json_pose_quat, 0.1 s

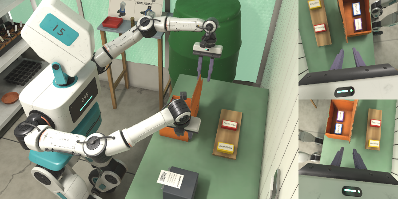R 575 42 138, -3 40 -91, 100 6 0, 38. L 551 415 146, 2 -24 -97, -100 -7 0, 37. Base. Camera 805 -770 1105, -31 67 -68, 92 39 -4
{"right": {"position": [0.575, 0.042, 0.138], "rotation": [0.152, -0.670, -0.713, -0.141], "gripper": 0.038}, "left": {"position": [0.551, 0.415, 0.146], "rotation": [0.083, 0.725, -0.678, 0.091], "gripper": 0.037}, "base": [0.000, 0.000, 0.000]}

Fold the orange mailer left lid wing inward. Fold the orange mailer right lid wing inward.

{"right": {"position": [0.574, 0.061, 0.129]}, "left": {"position": [0.552, 0.401, 0.139]}}
